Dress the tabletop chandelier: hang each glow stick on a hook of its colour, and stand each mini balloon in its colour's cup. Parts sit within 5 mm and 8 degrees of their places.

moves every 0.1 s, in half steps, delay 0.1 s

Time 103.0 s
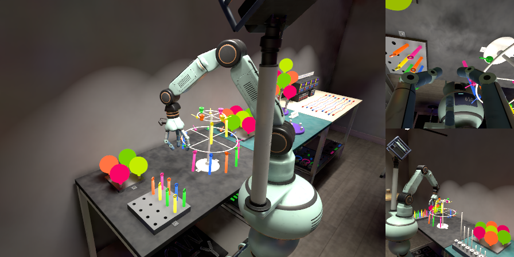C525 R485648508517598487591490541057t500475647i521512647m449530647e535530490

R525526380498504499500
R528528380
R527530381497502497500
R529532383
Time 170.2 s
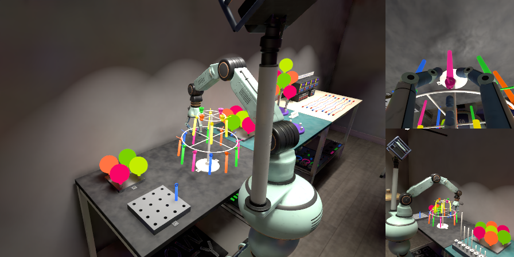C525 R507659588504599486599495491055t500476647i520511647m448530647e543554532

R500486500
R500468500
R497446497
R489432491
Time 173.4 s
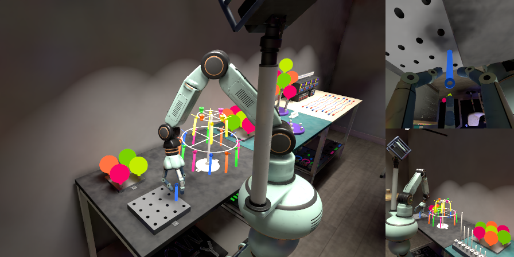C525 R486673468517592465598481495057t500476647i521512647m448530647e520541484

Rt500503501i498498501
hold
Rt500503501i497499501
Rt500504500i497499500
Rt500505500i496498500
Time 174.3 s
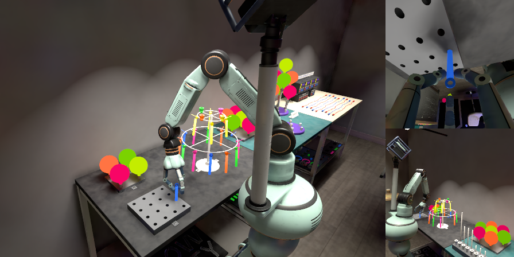C525 R486673468517592465598481495045t500485647i515509647m448530647e520541484

Ri497498499
Rt500502500i496497499
Rt500503499
R500498500t500504499i496496498
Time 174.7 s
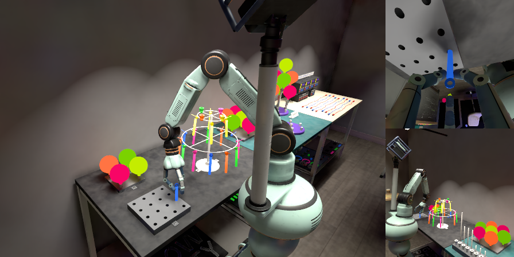C525 R486673468517592465598481495044t500486647i513508647m448530647e520541484

R499486502t500505498i496495497
R502470501
R507456504500502500500i496494497
R519448508500506500500
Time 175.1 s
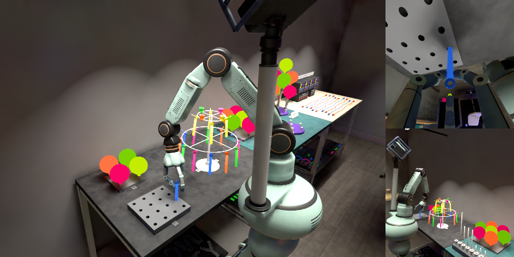C525 R486668469516592465598481495043t500487647i513508647m448530647e522539484

R549446520500514500500
R577448533500520500500
R596448545500526500500
R605448549498530499500
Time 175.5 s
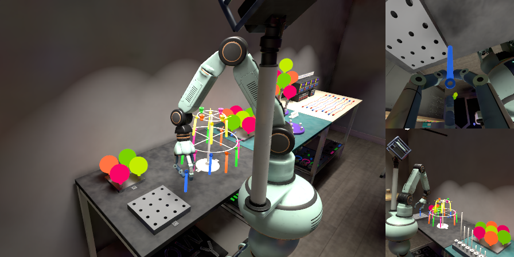C525 R499657474511592463597482483043t500487647i513508647m448530647e536528485

R606448551500530497500
R607448554501532498500
R606450558501532498500
R605450562500532497500
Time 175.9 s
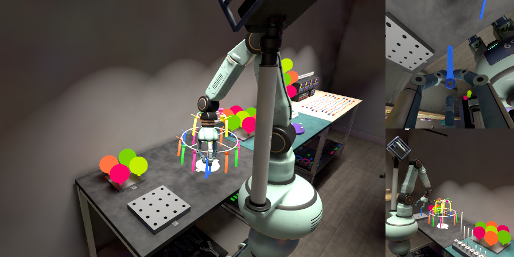C525 R525644487500592461588482457043t500487647i513508647m448530647e566515482

R602452565500532497500
R600452571500534497500
R597454577500536497500
R593458582503536497500
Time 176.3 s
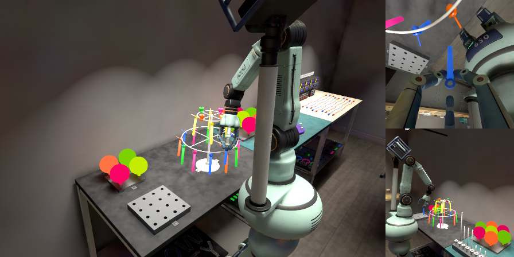C525 R547633502490592462574482435043t500487647i513508647m448530647e579512472

R590460589503536497500
R586462596500536497500
R575468603500536497500
R566474611500538497500
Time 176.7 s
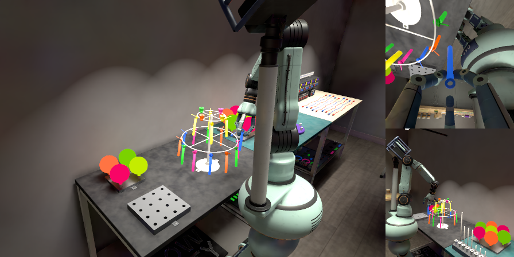C525 R563626519481592466556482419043t500487647i513508647m448530647e579512473

R553482620500538497500
R540490626501536498500
R525500631501536498500
R513510634501536498500
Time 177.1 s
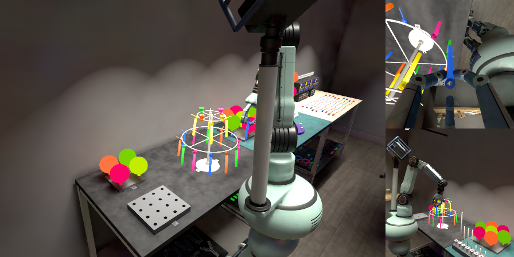C525 R574622545472592472531481407043t500487647i513508647m448530647e580515489

R504530629501534498500
R496552617501532498500
R486580593501528498500
R478600563503520500500
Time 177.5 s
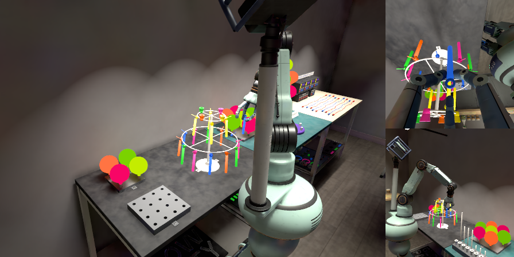C525 R574630572467592479507480402043t500487647i513508647m448530647e584523511

R476602532503512500500
R478590508503506500500
R481568497
R488542495
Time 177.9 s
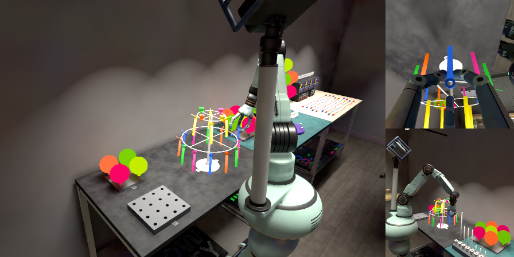C525 R569652577466592483499481402043t500487647i513508647m448530647e583534526

R495522496
hold
hold
hold
R496502499498504499500
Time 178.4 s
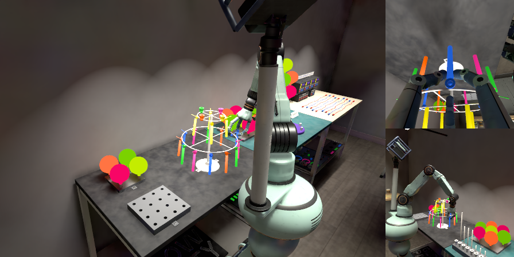C525 R569654577466592483499482402043t500487647i513508647m448530647e583535527

R493504496498508499500
R487506494
R482510490500502500500
R479514488
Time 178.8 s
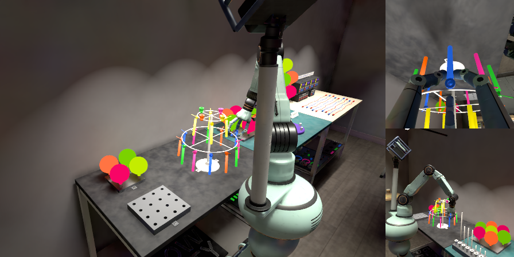C525 R566656576466593484495481402043t500487647i513508647m448530647e581535527

R479514488
R481512489
R486510491
R493504496
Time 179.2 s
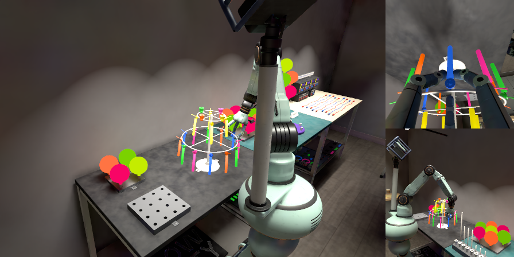C525 R562658574466593484495481402043t500487647i513508647m448530647e580535527

hold
R500500500
hold
Rt500497499i503501500m497502500
hold
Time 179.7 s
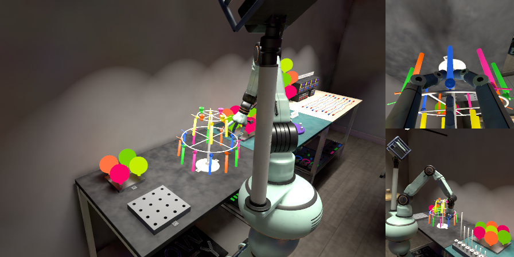C525 R561659573466593484495481402043t500487647i513508647m448530647e579535527

Rt500492503i506503502
Rt500492503i506504502
Rt500492502i506504502m499500500
Rt500492502i505503501
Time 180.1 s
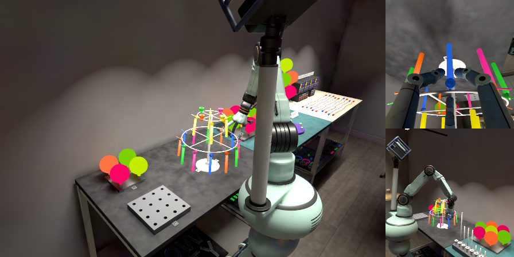C525 R561659573466593484495481402054t500479649i518510648m446532647e579535527

Rt500492502i504502501
Rt500493501i504502500
Rt500494500i504502500
Rt500495500i504502500
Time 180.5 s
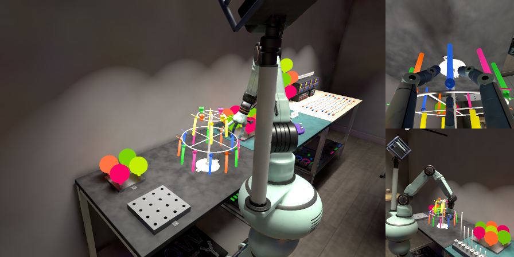C525 R561659573466593484495481402065t500469651i524514649m445532647e579535527

Rt500494500i504503500
Rt500494500i505503500
Rt500494500i505503501
R500498500t500484498i512507500
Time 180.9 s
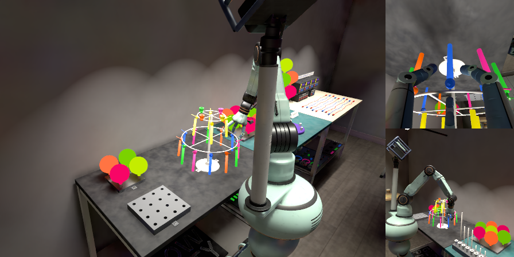C525 R561659573466593484495481402073t500463651i528516649m445532647e579535527

R500486500t500484498i512507500
R500468500t500483497i512507499
R502442501t500487498i512507499
R501418498500498500500t500491498i512507498
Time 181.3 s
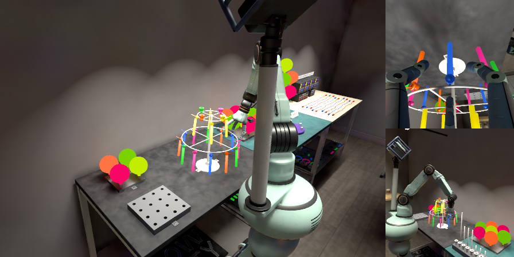C525 R561655573466593484495481402094t500445649i540523650m445532647e579533525

R503394497500494500500i511506498
R505380494499488502500i508504498
R510374488499480502500
R514374480499470502500
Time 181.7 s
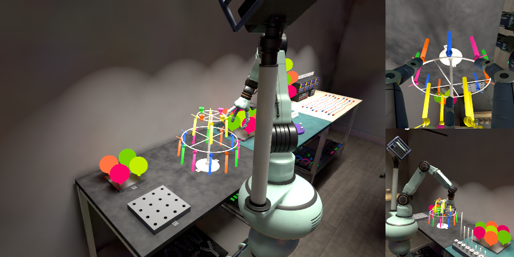C525 R562633572466593483499481402109t500437647i553530648m445532647e580525513

R519376471499456502500i501501499
R528382461497442500500
R538398449497424500500
R545412438496408502500
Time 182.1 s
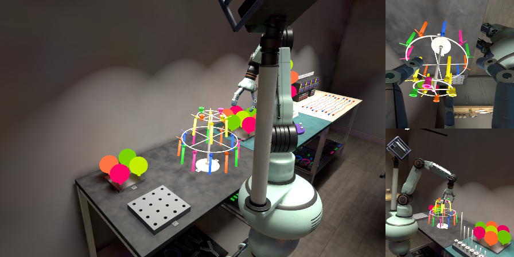C525 R567606566473593473530481406111t500436647i555532647m445531647e580519501

R547436432496400502500
R547458429496398499500
R539474426496396499500
R526486425496398499500
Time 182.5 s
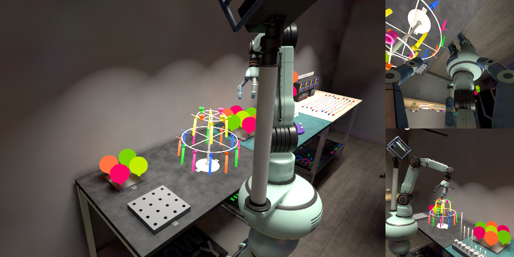C525 R578591551498592461585480450111t500436647i555532646m445531647e579515490

R506498424496398499500
R482506422497398497500
R452514423497402497500
R428524421497404497500
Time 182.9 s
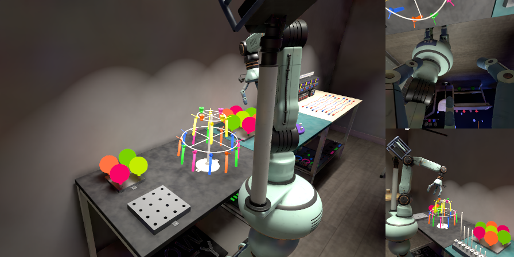C525 R580590534528591469595479524111t500436647i555532646m445531647e579512471

R406532426498414499500
R394536434497422500500
R383538440497432500500
R379538448497442500500
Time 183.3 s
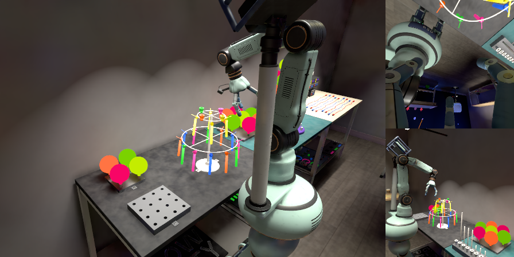C525 R558597518545589497552477582111t500436647i555532646m445531647e589512464

R377540453499448502500
R377542456499452502500
R377542459499458502500
R378542462499462502500
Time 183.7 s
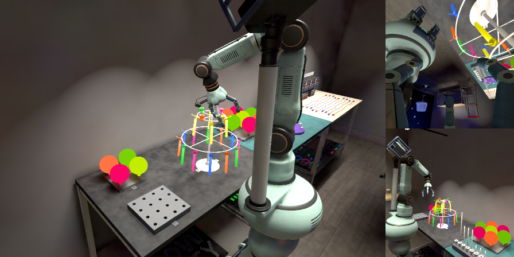C525 R535604510544589513520476595111t500436647i555532646m445531647e580512472

R375542465499464502500
R375544468499466502500
R377544469499466502500
R378542470499468502500
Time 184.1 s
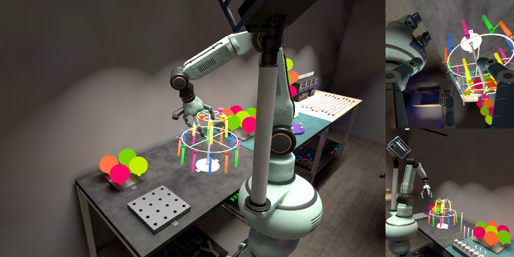C525 R508613502539589525491477597111t500436647i555532646m445531647e559516476

R376542471499468502500
R376544471499468502500
R376544471499468502500
R377544472500468503500
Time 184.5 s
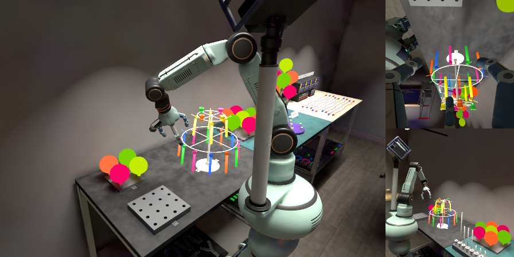C525 R477623495531589535464477590111t500436647i555532646m445531647e532529473

R377544472500468503500
R377544472500468503500
R376546473499468502500
R377548475502468501500
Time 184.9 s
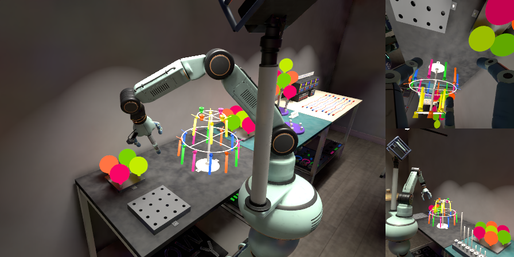C525 R453630490523589541445477580111t500436647i555532646m445531647e518540469

R383554480502470501500
R387566485500470503500
R402586498500474503500
R422602512500478503500
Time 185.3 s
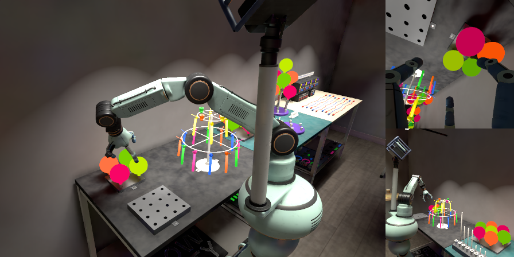C525 R425643485512588546426477563111t500436647i555532646m445531647e499569463

R451606527500486503500
R477600533500494503500
R493586533
R500568528
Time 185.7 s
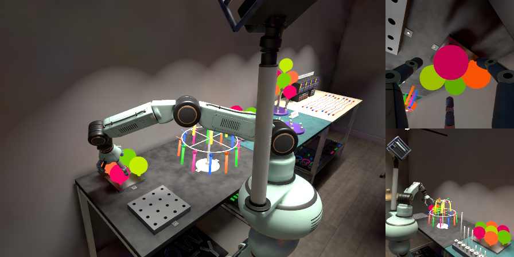C525 R415665490507588547420477556111t500436647i555532646m445531647e494585465

R503552521
R503536515
R501520508
hold
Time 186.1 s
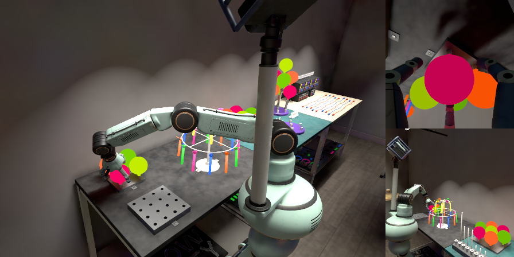C525 R416675494507588547421476556111t500436647i555532646m445531647e493589467

hold
hold
Rt500513500i489493500m511494500
hold
hold
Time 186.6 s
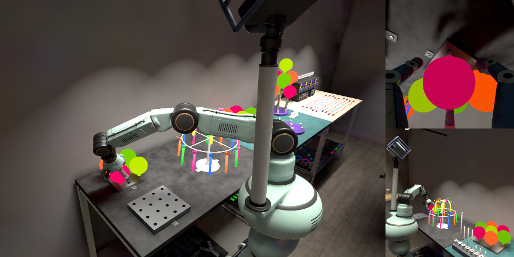C525 R416675494507588547421476556099t500443647i550529646m450529647e493589467

Ri496498500
Rt500505499i496499500m503498499
Rt500509498i495498500m505497499
Rt500511498i493497500m507496499
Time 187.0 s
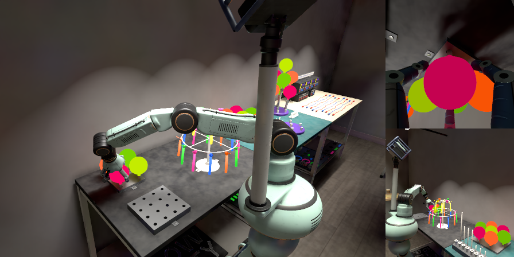C525 R416675494507588547421476556089t500448646i546526646m454526647e493589467

Rt500510499i492495501m508495500
Rt500508500i491493500m509493500
Rt500507501i491491500m510491500
hold
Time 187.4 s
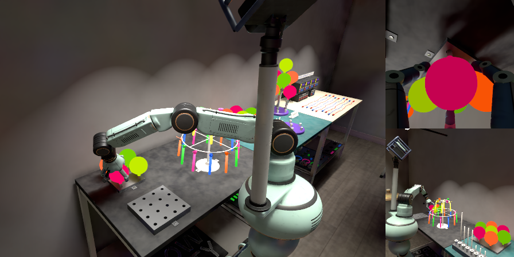C525 R416675494507588547421476556086t500452646i544527647m455527646e493589467

hold
R500488500
R500476500
R500468500
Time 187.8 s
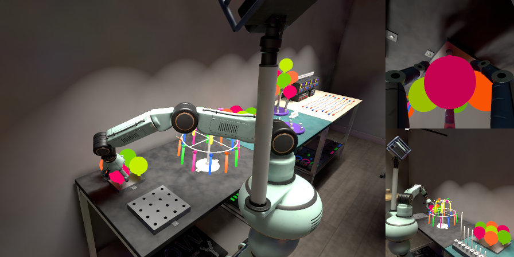C525 R415673494506588547421476556085t500450647i544524647m456525647e493588467

R503460500
R506438502
R514418509
R531404519
